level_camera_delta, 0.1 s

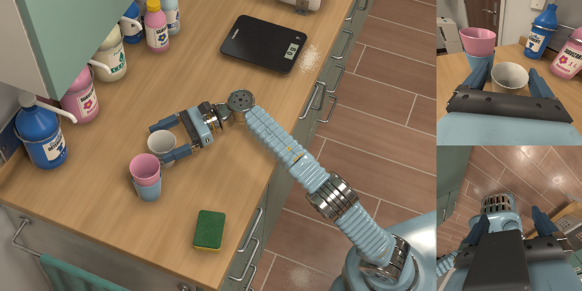R 690 1395 1231, 0 100 0, 93 0 36, 94. L -151 1323 915, -91 17 -38, -39 0 92, 83. Camera 2303, -1 82 57, 100 1 0

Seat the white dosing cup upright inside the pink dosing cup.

R500500500500500500500 L500499500500500500485
